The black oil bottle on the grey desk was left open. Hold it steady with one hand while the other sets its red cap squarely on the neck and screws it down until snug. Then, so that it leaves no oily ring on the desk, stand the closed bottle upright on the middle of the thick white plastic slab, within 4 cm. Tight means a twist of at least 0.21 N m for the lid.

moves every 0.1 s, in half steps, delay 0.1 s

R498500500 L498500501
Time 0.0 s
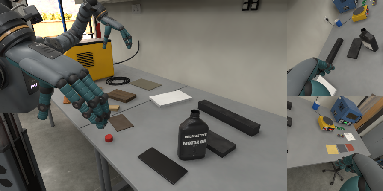C524 R463545328500600500600500491096t515488623i521606624m504606625r487607622l472604602e395532294 L463540479500600500400500509096t515512623i521394624m504394625r487393622l472396602e401531520

hold
Ri501500500r500489501l500498501
Ri502500500m501500500r500458494l502476507
Rm502500500r502436467l506446496 L496500499
Rm502500500r503449447l507439468
Ri501500500r502476456l505460455
Rl501489465
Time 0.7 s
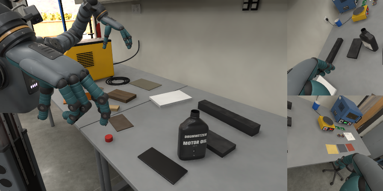C524 R463545328500600500600500491096t515488623i523606624m506606625r489543591l477550598e395532294 L463540479500600500400500509096t515512623i521394624m504394625r487393622l472396602e401531520

Rl500501483
Ri500498501r500501495
R498504510500498500500t500506501i500491501m500494500l501500497 L500500502499498498500
R500510523500496500500t500511501i500486501m500488500 L504502501497496497500
R505522547500492500500t500511501i500488500m500488500 L510508501491494496500e535542499
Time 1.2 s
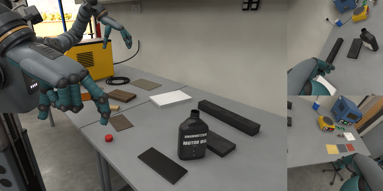C524 R463545329500600500600500492096t515489623i524602625m506605625r490540567l478539560e396532294 L463540479500600500400500508096t515512623i521394624m504394625r487393622l472396602e402532520

R507536570500486500500t500513500i500490499m500488500 L514512501487490493500e552570490
R509544587500484500500t500512500i500496500m500488500 L520514503486486490500e546568489
R510548593500482498500t500506500i500495500m500495500 L520516503484484490500e523552489
R509548595500482498500t500504500m500495500 L520516503484484490500e510548492
R509548595502482500500t500507500i500495500r500500499l500500499 L520514503484486490500e504540493
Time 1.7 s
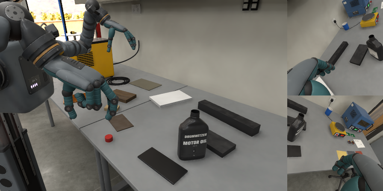C524 R466556349500600499600500505064t515507624i523587625m506586625r490540566l479539560e405532296 L469543479508599488400508497096t515512623i521394624m504394625r487393622l472396602e411547519

R510548593502482500500t500502500i500499500r501500500 L520514501484486490500e498532493
R510548593500482500500t500506500i500496500m500497500r500500499 L521514499484486490500e493530494
R510548593500482498500t500498500i500501500m501500500r500500501 L521514499484484490500e496532493
R509550595502482499500m500501500 L520516501484484490500e499536489
R510548593502482500500m500501500 L520514501484486490500e501540486
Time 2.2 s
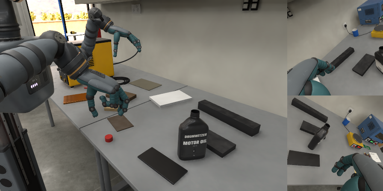C524 R469569375500600500598500522055t515513624i523582625m506583625r490540566l479539559e426533306 L476547479520595475403516480096t515512623i521394624m504394625r487393622l472396602e411557516

R510548593500482500500 L521514499484486490500
R502550589500482498500 L521514499484484490500
R491554586500480498500 L519516499484484490500
R478556581500480498500 L519514497484486490500
R466560576502478499500 L521516497484486490500
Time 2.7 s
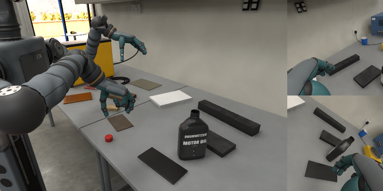C524 R470584402500600499592501539060t515510624i523584625m506584625r490540567l479539559e444540324 L483551479534587464409520464096t515512623i521394624m504394625r487393622l472396602e411568512

R461562575502478499500 L521516497484484490500
R458562576502478500500 L519516497484484490500
R458562576500478500500 L519516497484486488500
R459562574500478498500 L520518493484486488500m500501500r500501500
R459562574502478499500 L518522484484484490500t500497501i500501500r500503500l500502501
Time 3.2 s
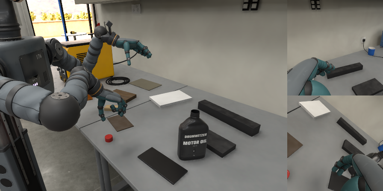C524 R460601423500600499582501558060t515510624i523584625m506584625r490540567l479539559e451551342 L490556479548577457418522448096t515512623i521394624m504394625r487393622l472396602e410578506

R459564574502478500500 L518526476484484490500t500489503i500505502m500503501
R462564569500478500500 L515532465484486490500t500496501i500502501m500502500
R466566560500482498500 L512538452484486490500t500501500
R475570541502488499500 L510538445485486492500
R486574521502492500500e473560516 L507536446487488493500
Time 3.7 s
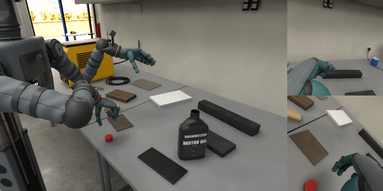C524 R450619444500600499568500573060t515510624i523584625m506584625r490540567l479539559e451562361 L496564471561564454428520433095t515507625i521397625m504396625r488396622l472398603e409590496

R494564507e471560501 L505530454491492494500
R496546499 L502520468495496497500
R499524498 L500510484497498497500
R500508498
hold
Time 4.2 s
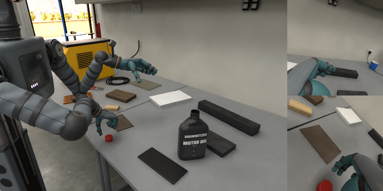C524 R448634447500600500566500575060t515510624i523584625m506584625r490540567l479539559e445573363 L498571461567558454434518427096t515510624i521398625m504396625r488396622l472398603e407597485

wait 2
L497498497
hold
R497498497
hold
R499498498
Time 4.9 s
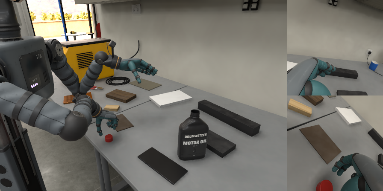C524 R448634447500600500566500575060t515510624i523584625m506584625r490540567l479539559e445573363 L498571461567557454434518427096t515510624i521398625m504396625r488396622l472398603e407597485

R499498498
hold
R499502498t500504500i500497500m500497500
R499508498i500498500m500498500r500500499
R499518498t500509500i500496500m500496500r500500497l500500499
R500530498t500501500i500499500m500499500r500500499l500500501
R500538498t500506500i500496500m500496500r500500499l500500499
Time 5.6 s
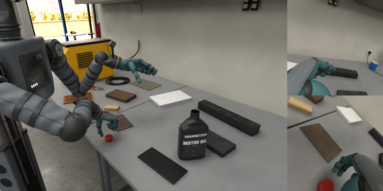C524 R448637446500600500566500575051t515516624i523581625m506581625r490540565l479539559e445574362 L498571461567557453434518427096t515510624i521398625m504396625r488396622l472398603e407597485

R499534498t500497500i500499500m500499500r500500501l500500501
R499526498r500500501
R499516498m500501500
R498508500
hold
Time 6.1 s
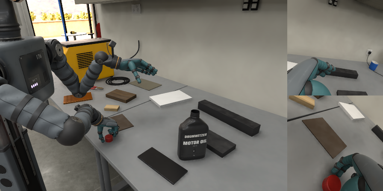C524 R449644446500600500566500575051t515514624i523580625m506580625r490540566l478539560e443577363 L498571461567557453434518427096t515510624i521398625m504396625r488396622l472398603e407597485

hold
Rt500504500i500497500m500496500
Rt500509500i500491500m500491500
Rt500512500i500488500m500488500
Rt500504500i500495500m500496500
Rt500505499i500499499m500498499r500500499l501500499
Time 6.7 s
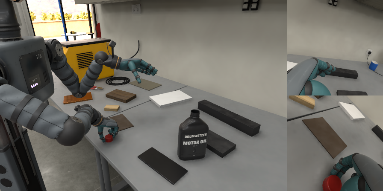C524 R449645446500600500566500575037t515521625i524572625m506572626r490540566l478539560e442578363 L498571461567557453434518427096t515510624i521398625m504396625r488396622l472398603e407597485

Rt501510498i500497499m500496498r500500497l501500497
Rt501514497i499495499m500494498
Ri499494499m500493498r500500497l501500497
Rt501513497i499493499m500492498r500500497l501500497
hold
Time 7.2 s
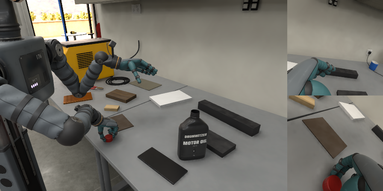C524 R449645446500600500566500575033t515523624i523571625m506572625r490540563l479539557e442578363 L498571461567557453434518427096t515510624i521398625m504396625r488396622l472398603e407597485

Rr500500497l500500498
Rr500500497l500500498
hold
Rr500501498l500501498
R499496498
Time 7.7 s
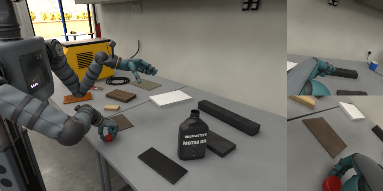C524 R449645446500600500566500575033t515523624i524571625m506571625r491540558l479539553e442578363 L498571461567557453434518427096t515510624i521398625m504396625r488396622l472398603e407597485

R499486498
R499466498r499501499l500501499
R501446496
R508430485500502500500
R518420471r500501499l500501499
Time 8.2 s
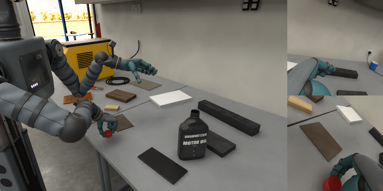C524 R449636446500600500566500575033t515523624i524571625m506571625r490541557l478541551e445574362 L498571461567557453434518427096t515510624i521398625m504396625r488396622l472398603e407597485

R530424454500504500500e520456453
R541430442500508500500e515456442
R548434434500508500500e510452436
R548436432498506500500
R548436432498508500500
